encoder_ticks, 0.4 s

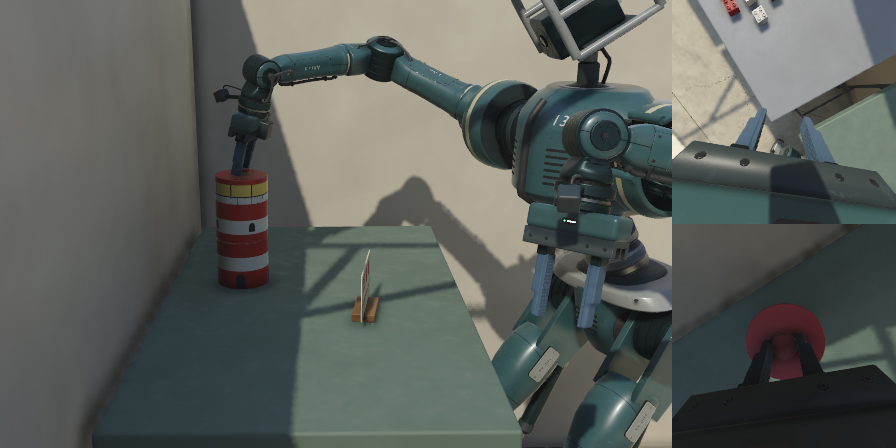R joints -48 126 43 77 -77 77 -127, 537 -461 253, 20 -16 -97, -64 -77 0, 33. L joints 115 81 -100 103 -93 94 -134, 433 462 243, 22 10 -97, 42 -91 0, 48. Torso joints 312. Base. Camera 1042 1184 602, -39 -88 -27, -91 40 0
1507,3479,2534,2924,1177,2921,605,33,3357,2970,910,3223,985,3116,526,48,312,0,0,2048

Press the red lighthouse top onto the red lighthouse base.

1491,3477,2528,2916,1184,2906,597,0,3358,2964,911,3219,986,3119,528,48,310,0,0,2048
